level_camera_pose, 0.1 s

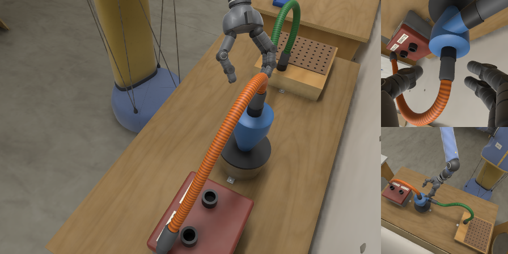R 165 530 606, 16 70 -70, 96 5 27, 76, tips 0 -50 176, 15 49 178, -15 48 178. Base. Camera 904, 1 79 62, 100 -1 0
R541633402516570430596505527076t500500500i500500500m500500500 B500500500

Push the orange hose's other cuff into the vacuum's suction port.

R532631400521569431592510539076
